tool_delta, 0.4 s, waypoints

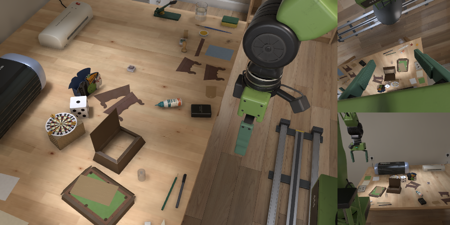R 178 560 476, 0 100 0, -41 0 -91, 104. Camera 1146, 1 73 68, 100 -1 0

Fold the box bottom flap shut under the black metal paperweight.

R500493500500500502500
